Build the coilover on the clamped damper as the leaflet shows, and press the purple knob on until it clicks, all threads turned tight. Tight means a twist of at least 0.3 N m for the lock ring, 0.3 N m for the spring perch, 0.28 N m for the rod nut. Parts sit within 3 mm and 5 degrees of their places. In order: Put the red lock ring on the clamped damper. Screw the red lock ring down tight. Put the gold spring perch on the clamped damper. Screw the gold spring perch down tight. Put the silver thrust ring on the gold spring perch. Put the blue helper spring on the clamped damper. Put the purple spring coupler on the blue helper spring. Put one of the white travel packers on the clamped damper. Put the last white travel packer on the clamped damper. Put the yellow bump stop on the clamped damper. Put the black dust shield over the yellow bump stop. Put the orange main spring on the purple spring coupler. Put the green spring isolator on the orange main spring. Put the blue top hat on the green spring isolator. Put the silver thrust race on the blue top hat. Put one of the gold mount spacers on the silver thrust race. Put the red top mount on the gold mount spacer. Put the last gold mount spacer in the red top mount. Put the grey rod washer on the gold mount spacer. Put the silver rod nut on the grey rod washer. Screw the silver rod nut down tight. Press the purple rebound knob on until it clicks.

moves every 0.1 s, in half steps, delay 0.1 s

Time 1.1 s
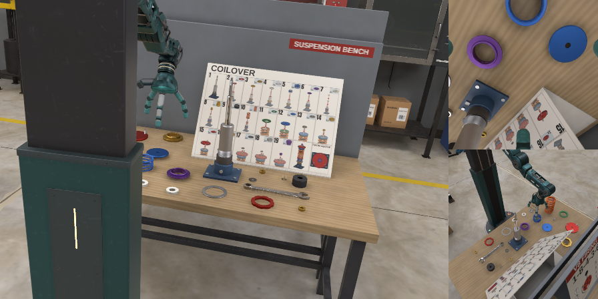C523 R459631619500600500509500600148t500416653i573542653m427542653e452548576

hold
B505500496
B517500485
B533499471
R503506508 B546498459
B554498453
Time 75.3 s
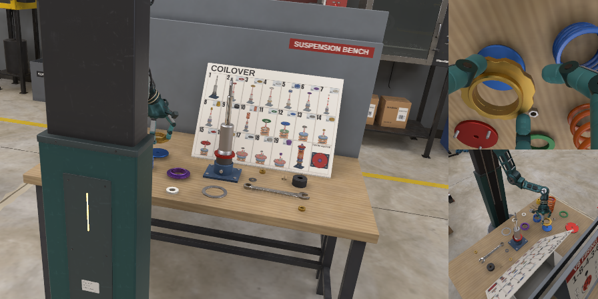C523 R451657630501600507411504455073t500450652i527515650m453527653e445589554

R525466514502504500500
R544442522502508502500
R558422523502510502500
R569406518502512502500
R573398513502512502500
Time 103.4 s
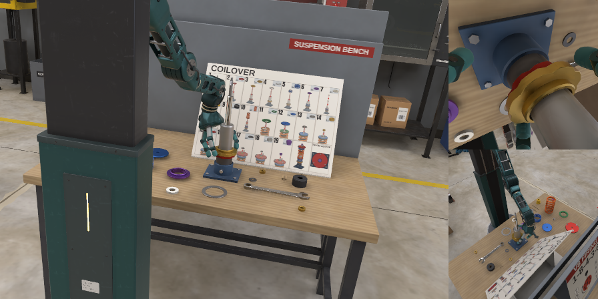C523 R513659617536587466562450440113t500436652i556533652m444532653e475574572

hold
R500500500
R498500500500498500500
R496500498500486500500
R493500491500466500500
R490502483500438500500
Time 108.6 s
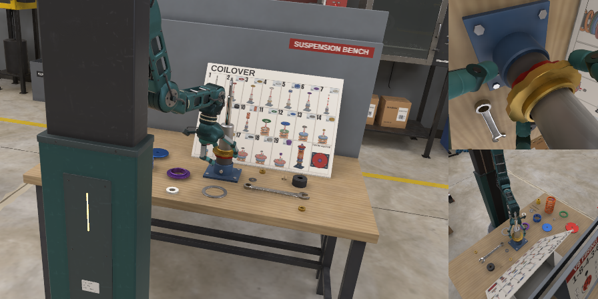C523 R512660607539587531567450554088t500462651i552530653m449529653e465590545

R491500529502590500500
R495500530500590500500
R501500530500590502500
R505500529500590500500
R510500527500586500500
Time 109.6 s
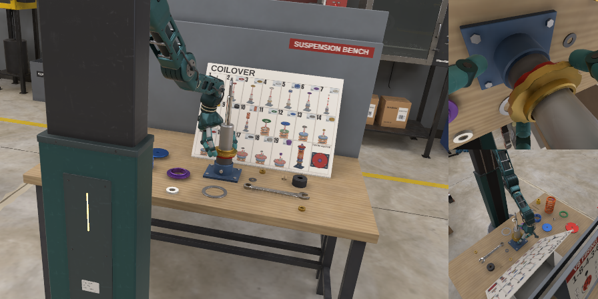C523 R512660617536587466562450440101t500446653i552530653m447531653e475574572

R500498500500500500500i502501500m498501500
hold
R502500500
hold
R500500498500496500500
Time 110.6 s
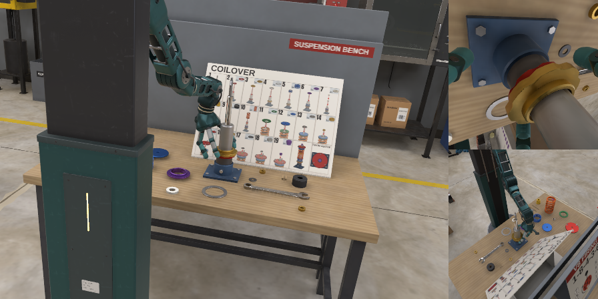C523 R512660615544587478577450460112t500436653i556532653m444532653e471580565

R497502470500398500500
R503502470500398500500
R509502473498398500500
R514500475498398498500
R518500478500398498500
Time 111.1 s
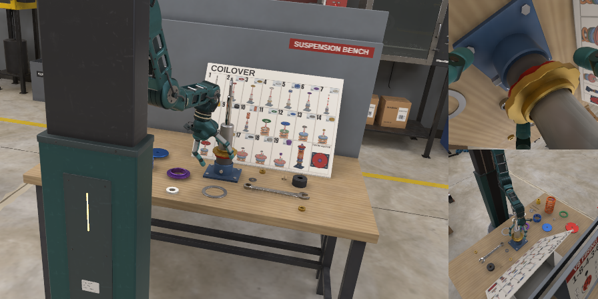C523 R511660609545587522578450538112t500436653i556532653m444532653e465590547

R522500484500398500500
R525500488498398500500
R527500492498398500500
R528502497500398500500
R528500503500398500500
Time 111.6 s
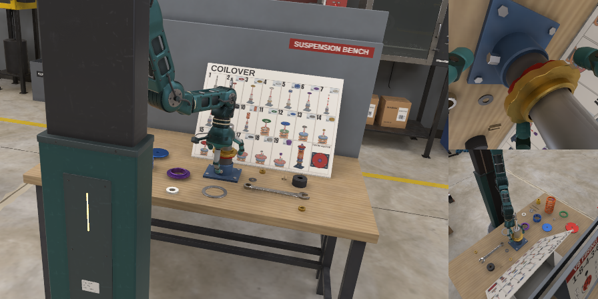C523 R516660605508587549515450585112t500436653i556532653m444532653e470589544

R528500507500398498500
R525500512500398498500
R523498516498402498500t500505500i498499500m502499500
R517498516498416498500t500510500i493496500m507496500
R511500513500436500500t500512500i490494500m510494500
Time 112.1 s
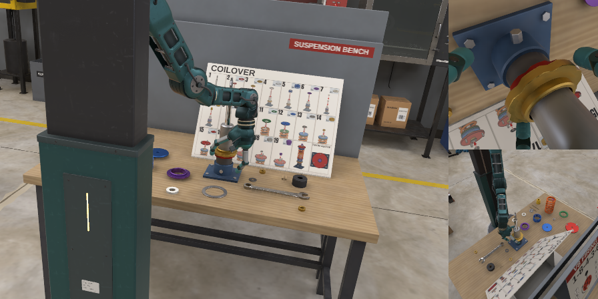C523 R522660607465586537440450562112t500437653i556532653m444532653e486579555

R503500506500466500500i501500500m510494500
R502498502500490498500m499501500
Rt500502500
Rt500503500
Rt500506500
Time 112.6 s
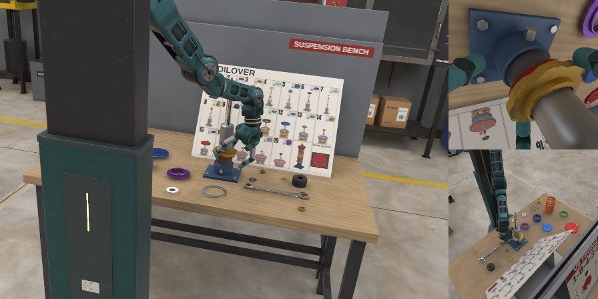C523 R524660608456587525424450542100t500449653i555532653m449530653e491573561

Rt500502500i499500500m501500500
R498500500500506500500t500505499i491495500m509495500
R496500496500522500500t500510498i482489500m518490499
R491500489500544500500t500517496i475485497m525486496
R485500485500568500500t500513497i476486498
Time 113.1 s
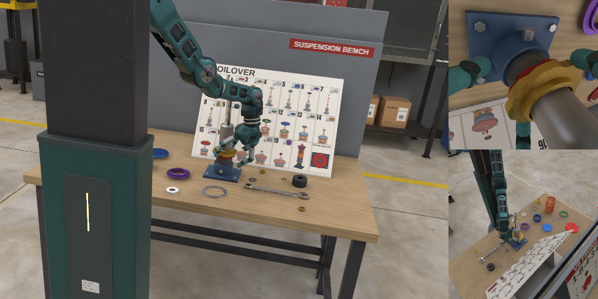C523 R523660608458587528427450547092t500456652i553531653m450529653e490575559

R481502484500584500500
R477502486500590502500t500501500
R473500489500592502500m523487497
R472502493500592500500
R472502499500592500500
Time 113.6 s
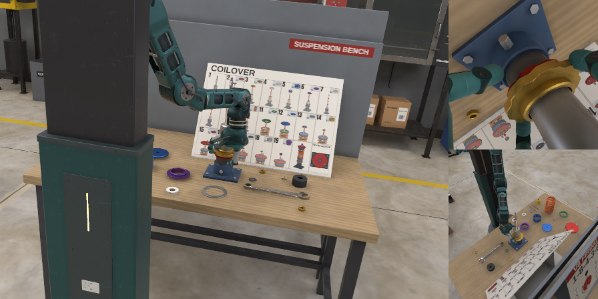C523 R519660605488587548479450584082t500468649i552530653m451529653e476587548

R472500503500592500500
R471500507502590502500
R473502512502590502500
R476502516500590500500
R478500520500590500500
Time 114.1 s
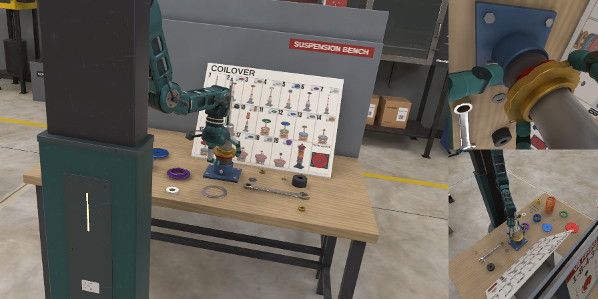C523 R514660606529586541549450571083t500468650i551529653m450529653e466591543

R482500524500590500500
R485500527500590502500
R489500527502592502500
R495500530502592500500
R499500530500590500500
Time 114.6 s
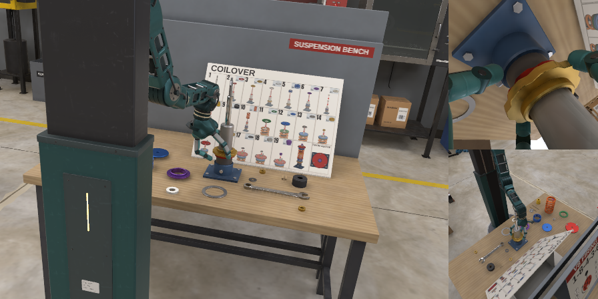C523 R511660610549587510585450518083t500468650i551529653m450529653e466588553

R503500528500592500500
R506500527502586500500
R508500519502574500500
R511500509502554500500
R510498501502528502500
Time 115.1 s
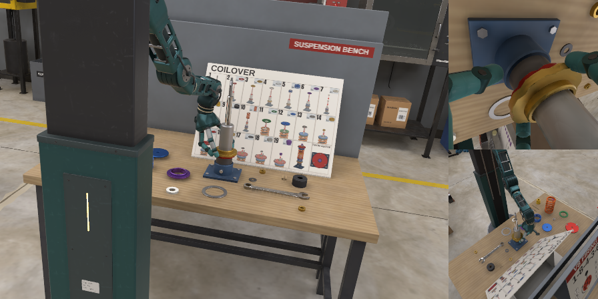C523 R511660617541586470569450448082t500468650i548528652m448530653e473577570

hold
R502498496500508500500
hold
hold
Rt500499500i482490498m527485496
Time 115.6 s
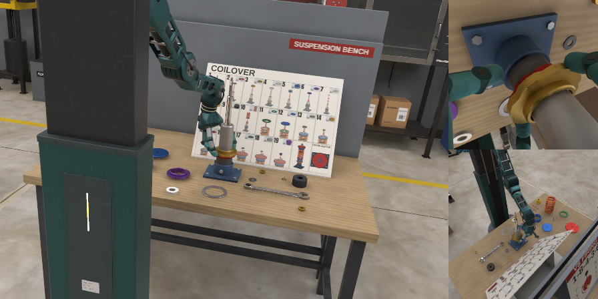C523 R512660617537587467564450442083t500468650i548528652m446531653e475574572

Rt500490502i490494500m518489499
Rt500476503i501501501m505497500
R500500498t500470503i508504501m498501500
Rt500477501i508505500
Ri507504500
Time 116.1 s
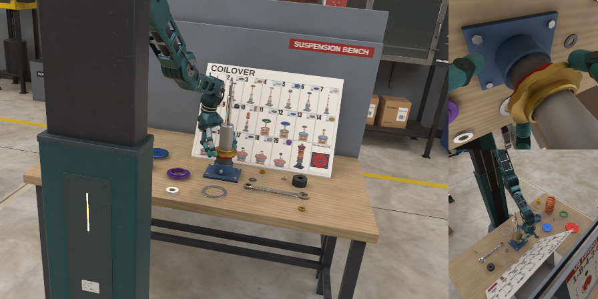C523 R512660617536587466563450441104t500443653i553530653m446531653e475574572

Ri504502499
Ri501500500
Ri499499500
hold
hold
R491496509
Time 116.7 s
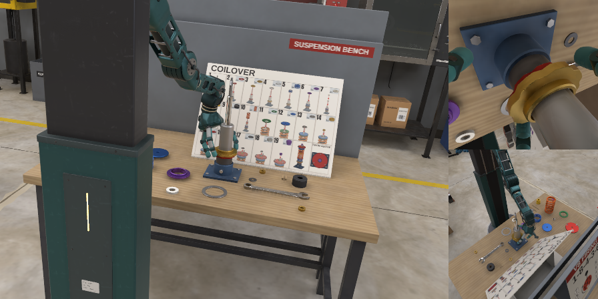C523 R512660617536587465562450440113t500436653i557533653m445532653e475573573

R480490520
R463482535500498498500
R450474546502496498500t500503500i498499500m501499500
R443458547504494498500t500505500i493496500m503498500
R440444541508492497500i496498500
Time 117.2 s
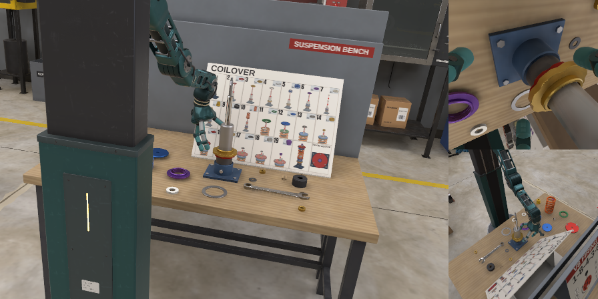C523 R504655625537587467563450440111t500437653i555532653m445532653e472572576

R437434526511488495500t500503500i496498500m503498500
R437426510511488495500i496498500m503498500
R434418492511488495500t500501500m503498500
R432414478511488495500t500502500m503498500
R433414460511490493500t500503500m503498500
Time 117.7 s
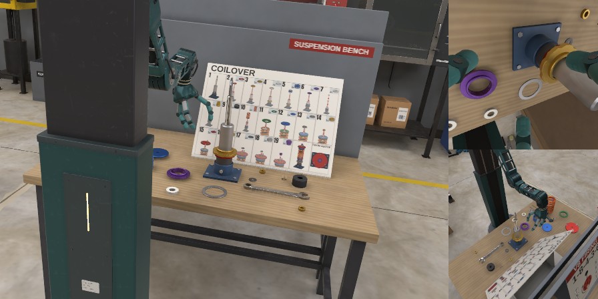C523 R487636629544588480567454442099t500441653i549528653m450529653e460581567

R437414446509490493500t500501500i498499500m501499500
R447420439509490493500t500506500i490494499m508495499
R463428442509486493500t500499500i499500500m500500499
R492442459505478486500t500507499i493496499m509495499
R518456482504468478500t500499500i505503500m497502500
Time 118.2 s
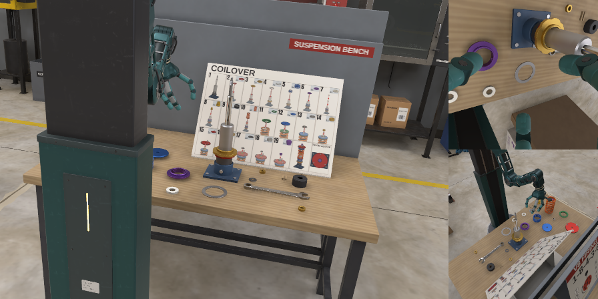C523 R473614616551586496571455446089t500445653i544525652m455526652e452589553

R538468505501458470500
R548472520499452466500
R550474527497450466500
R546472524495450465500
R540472524493450465500
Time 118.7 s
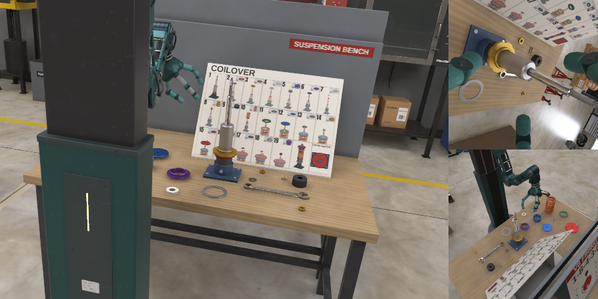C523 R485606620569569521572435476094t500445653i547527652m452527652e452591548

R534472523493448465500
R528474521491450467500
R524474518487450467500
R518478518485450466500
R515482515483450466500
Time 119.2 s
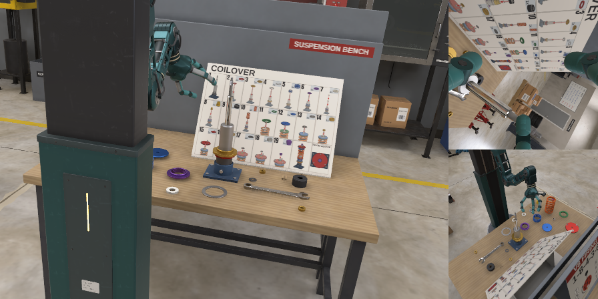C523 R493598626571550550551415513094t500445653i548527652m452528652e453592546

R511484511481452468500
R507486507479452468500
R504490504477452470500
R500496500475452470500
R498500496474454472500
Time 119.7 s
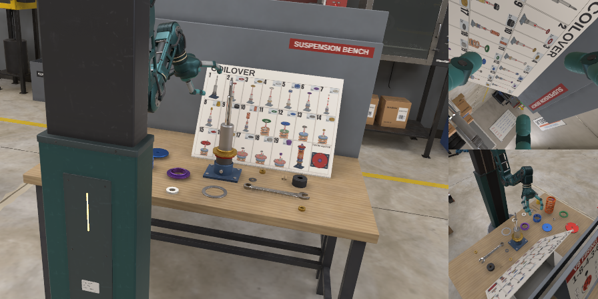C523 R495594629556543571512411544094t500445653i548527652m452528652e453592544

R499502492472454471500
R499506488468454473500
R497510484466456473500
R496514478466456475500
R497516472464456477500
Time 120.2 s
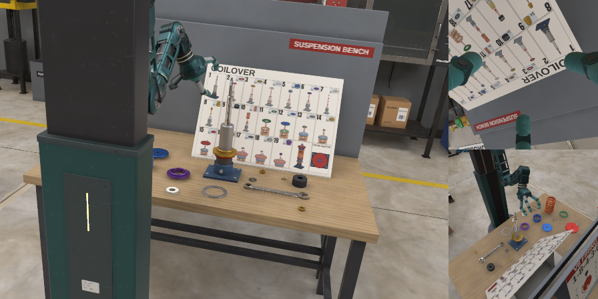C523 R494596626536552577468429563094t500445653i548527652m452528652e454593541

R499518466462458478500
R499518462460458478500
R500520456460460480500
R503522450457460482500
R505520444455460484500
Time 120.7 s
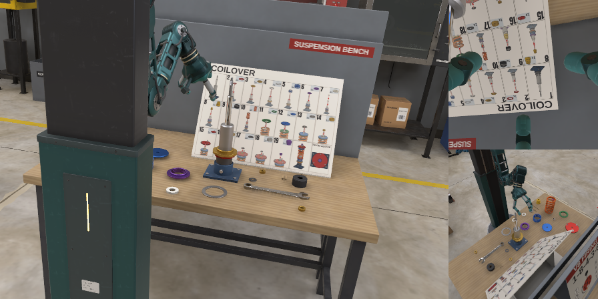C523 R493601617521570568435459563094t500445653i548527652m452528652e454593539

R505518440453462484500
R506516434453464486500
R508518432453464488500
R516526435455468490500
R526538440459474492500
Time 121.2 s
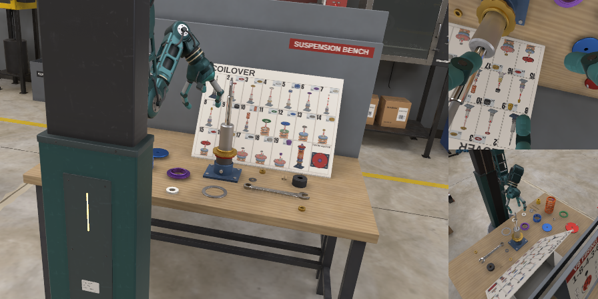C523 R495607597513593536410496543094t500445653i548527652m452528652e454594536

R533564449464484497500
R538586457472492499500
R536602461480496502500
R530610459484496503500
R520612454486498505500
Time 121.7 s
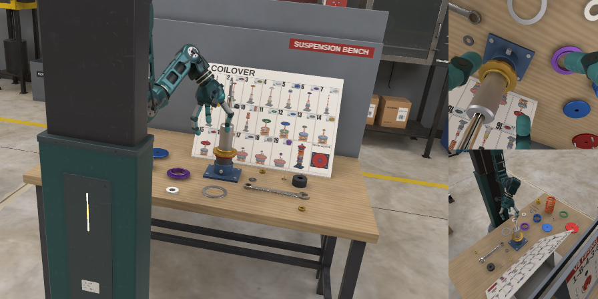C523 R504628584510599511405506532094t500445653i548527652m452528652e453595530

R511610449489500507500
R501604448491500509500
R493596449493500509500
R492572461495500508500
R492546473497500506500
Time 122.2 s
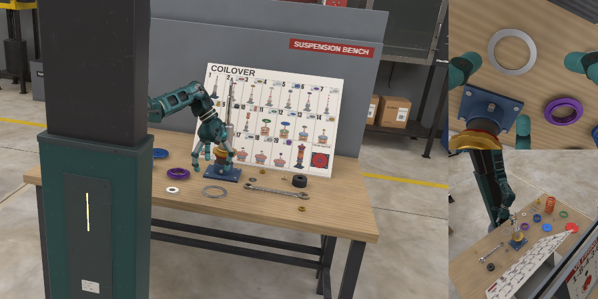C523 R505654572503600501405502530094t500445653i548527652m452528652e449595522

R497522488
hold
hold
hold
R498510500
R498526500
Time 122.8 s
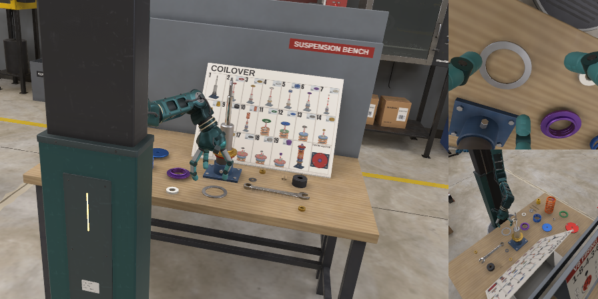C523 R504660568500600500405500530094t500445653i548527652m452528652e448595521

R500544500
R502556500
R500556500500502500500
R500550502
R500534502
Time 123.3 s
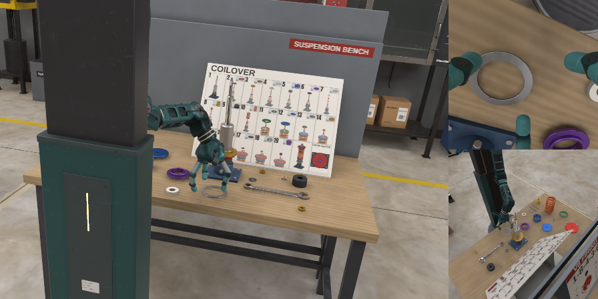C523 R504671568500600500405500531094t500445653i548527652m452528652e450595523

R500520500
R500508500
hold
hold
R500502500t500506500i495497500m505497500
R498504500t500511500i490494500m510494500
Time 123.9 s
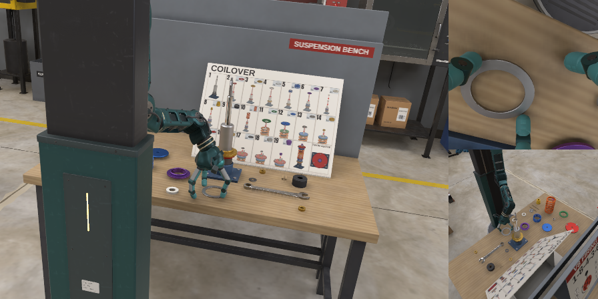C523 R504677568500600500405500531094t500445653i548527652m452528652e451595524

R500504500t500512500i489494500m511494500
Rt500512500i490494500m506496500
Rt500502500i499499500m504498500
Rt500507499i496498499m510494499
Rt500511498i492495498m516491498
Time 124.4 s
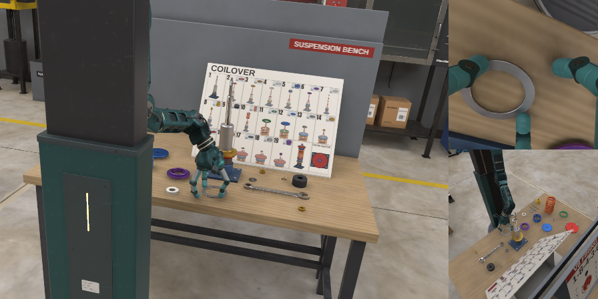C523 R504677568500600500405500531079t500451653i537521652m455526653e451595524

Rt500512497i490494497m517490497
hold
Rt500512498
R498500498i499499500
R498494498
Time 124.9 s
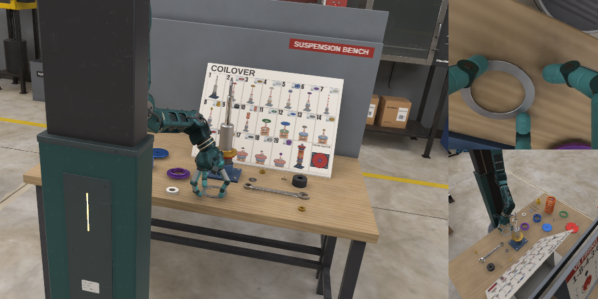C523 R504677568500600501405500531071t500451652i527516649m455526653e451595524

R500484500
R504464504
R507444511502498500500
R516424522504496500500
R523412530504496502500
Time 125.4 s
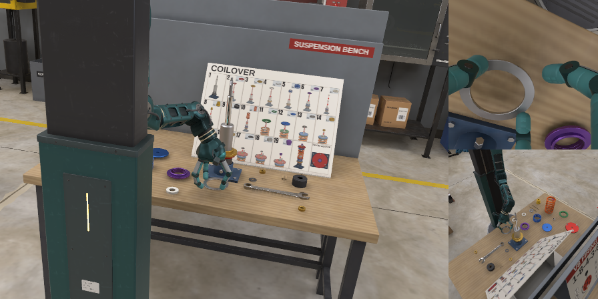C523 R505668569500600501405500530071t500451652i527515650m455526653e450595523

R531402539506494503500
R532396543508490503500
R530394541510486503500
R527390537510484501500
R522388528510482499500
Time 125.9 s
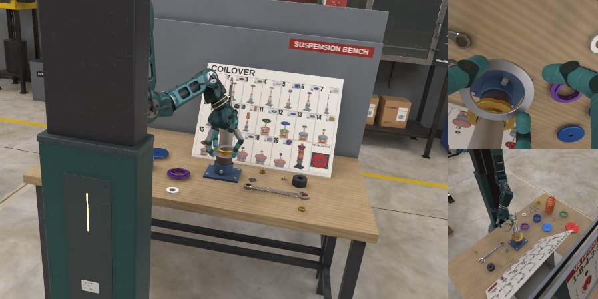C523 R513641580498600508402496521071t500451652i527515650m455526653e454595528

R516386522510480499500
R513384515508476497500
R509384509509472495500
R504382500507470493500
R500384496505468488500
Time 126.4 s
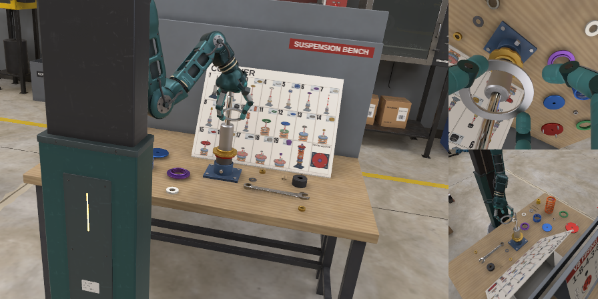C523 R516610585499599516400499499071t500451652i527515650m456526653e462593536

R496392500505466486500
R497404510503468486500
R501420538501474490500
R500438566501482494500
R499460578502488498500
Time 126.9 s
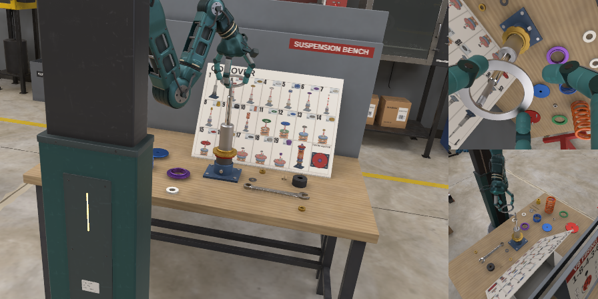C523 R516584589505598519404510473071t500451652i527515650m456526653e473588547

R499476572502492502500
R500490548
R498498522
R499502506
R500500502502500498500
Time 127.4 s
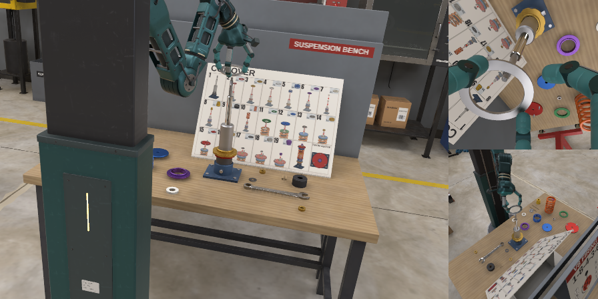C523 R516580603503598520406510468071t500451652i527515650m456526653e477582558

R500500500
hold
hold
R500506500
R500518498
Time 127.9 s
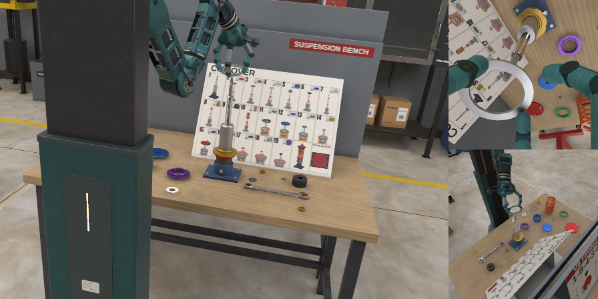C523 R516580603504598521406511468071t500451652i527515650m456526653e476582558

R498540498
R498562498
R500582500500500500500
R500596500
R500602498500500500500
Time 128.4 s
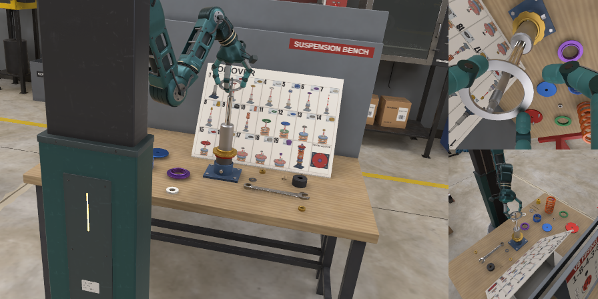C523 R516596603504598520406510468071t500451652i527515650m456526653e470588550

R500602498
R500602500
R500602500
R500602500
R500602500
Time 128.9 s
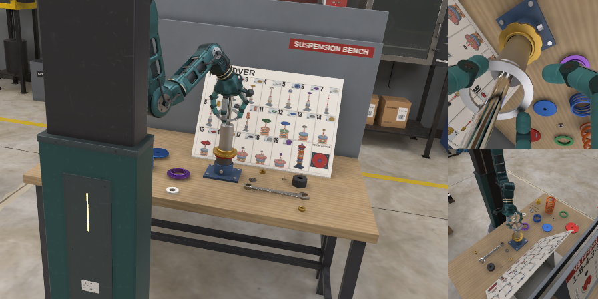C523 R516623602503598520406510468071t500452652i527515650m456526653e461593538

R500600500
R500596500
R500586500
R500570500
R500544500
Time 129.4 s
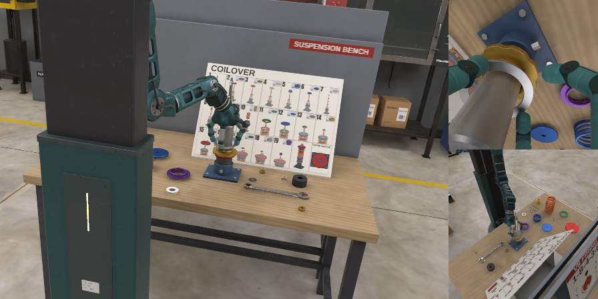C523 R516648602503598520406510468071t500452652i527515650m456526653e457594533

R500522500
Rt500511498i497498500m517490497
R500502500t500511499i492495499m512493498
Rt500510499
Rt500507499i496498499m508495498
